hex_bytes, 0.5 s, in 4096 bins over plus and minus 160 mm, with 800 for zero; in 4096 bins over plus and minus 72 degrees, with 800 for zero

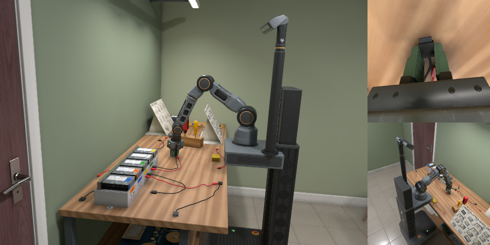R -45 583 1775, -9 99 14, 83 0 56, 20. Base. Camera 598, 1 20 98, 100 -3 0

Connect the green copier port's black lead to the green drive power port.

6D26AD4D4818803781FFF800800800
